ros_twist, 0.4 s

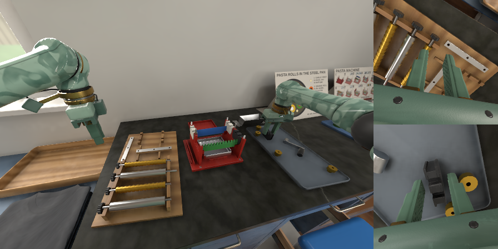R 569 -534 962, 1 -1 -100, 20 98 -1, 33. L 518 183 1097, -4 0 -100, 97 26 -4, 22. Base. Head -12 34. Camera 170 -19 1349, 81 -18 -57, -21 -98 0

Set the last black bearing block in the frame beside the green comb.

right_twist: {linear: {x: 0.002, y: 0.002, z: 0.001}, angular: {x: 0.00, y: 0.00, z: 0.00}}
right_gripper: {position: 0.000}
left_twist: {linear: {x: 0.000, y: 0.000, z: 0.000}, angular: {x: 0.00, y: 0.00, z: 0.00}}
left_gripper: {position: 0.022}
cmd_vel: {linear: {x: 0.000, y: 0.000}, angular: {z: 0.000}}
head: {pan: 0.00, tilt: 0.00}
